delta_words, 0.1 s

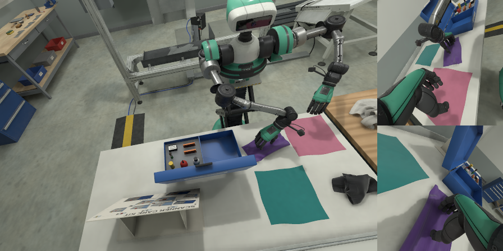R 314 897 513, 1 100 0, -92 0 -39, 56, tips 15 11 124, 21 82 125, 4 83 125, -12 83 122, -28 85 109. L 577 793 668, 0 100 0, 61 0 79, 44, tips 15 -17 124, 21 -76 125, 4 -76 125, -12 -77 122, -28 -79 109. Base. Camera 1781, -11 78 61, 99 14 0

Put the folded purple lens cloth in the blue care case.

R down 2 away 1 tipaway 0t500500500i500501500m500500500r500500500l500499500 L right 0 open 1t499500500i500500500m500500500r500500500l500500500 B500500500
